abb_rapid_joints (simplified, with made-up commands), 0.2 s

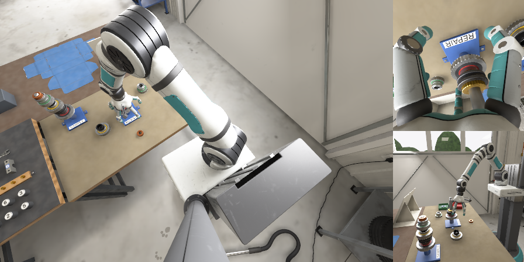R joints -27 37 103 -1 27 4, 587 265 914, 20 9 -98, 89 39 22, 148, tips 0 -82 146, 78 -25 147, 48 66 147, -48 66 147, -78 -25 147. Torso joints 723. Base. Camera -9 158 1644, 32 -21 -92, -53 -85 0
MoveAbsJ [-26.8,37.3,103.0,-1.1,27.0,4.1], v10, fine, tool0;
g_MoveTo 147.9;
Set_thumb [0.0,-82.1,146.4];
Set_index [78.0,-25.4,146.6];
Set_middle [48.1,66.4,146.9];
Set_ring [-47.9,66.3,146.8];
Set_little [-77.5,-24.9,147.0];
Set_torso [723.3];
Set_base [0.0,0.0,0.0];

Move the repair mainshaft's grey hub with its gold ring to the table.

MoveAbsJ [-26.7,37.7,102.4,-1.0,27.3,3.6], v20, fine, tool0;
g_MoveTo 144.5;
Set_thumb [0.0,-78.1,146.4];
Set_index [74.5,-23.9,146.6];
Set_middle [46.6,63.9,146.9];
Set_ring [-45.9,63.8,146.8];
Set_little [-75.0,-24.4,147.0];
